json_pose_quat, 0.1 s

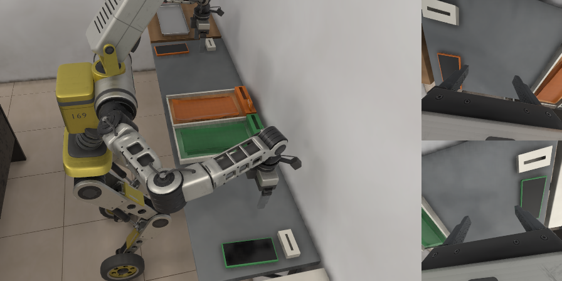R 421 -419 971, -6 0 -100, 0 -100 0, 98. L 409 365 973, -7 -1 -100, 0 -100 1, 98. Base. Camera 106 -987 1845, 19 65 -73, 97 -22 6
{"right": {"position": [0.421, -0.419, 0.971], "rotation": [0.002, -1.000, 0.002, 0.029], "gripper": 0.098}, "left": {"position": [0.409, 0.365, 0.973], "rotation": [0.004, 0.999, -0.001, -0.033], "gripper": 0.098}, "base": [0.000, 0.000, 0.000]}

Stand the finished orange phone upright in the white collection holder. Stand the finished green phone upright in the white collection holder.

{"right": {"position": [0.412, -0.458, 0.960], "rotation": [-0.001, -0.995, 0.002, 0.096]}, "left": {"position": [0.398, 0.416, 0.965], "rotation": [-0.001, 0.995, -0.001, -0.100]}, "base": [0.000, 0.000, -0.001]}
